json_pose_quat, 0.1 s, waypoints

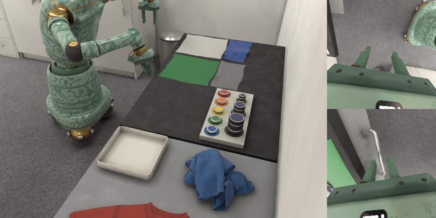R 685 -246 739, 41 -1 -91, -91 -1 -41, 28. L 547 92 875, 0 1 -100, -100 1 0, 56. Base. Camera 1190 -1509 1553, -26 75 -61, 95 33 0
{"right": {"position": [0.685, -0.246, 0.739], "rotation": [0.148, -0.693, 0.689, -0.153], "gripper": 0.028}, "left": {"position": [0.547, 0.092, 0.875], "rotation": [0.006, -0.705, 0.709, 0.004], "gripper": 0.056}, "base": [0.000, 0.000, 0.000]}

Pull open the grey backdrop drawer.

{"right": {"position": [0.690, -0.246, 0.728]}, "left": {"position": [0.547, 0.093, 0.874], "rotation": [0.007, -0.705, 0.709, -0.001]}, "base": [-0.001, 0.000, 0.000]}
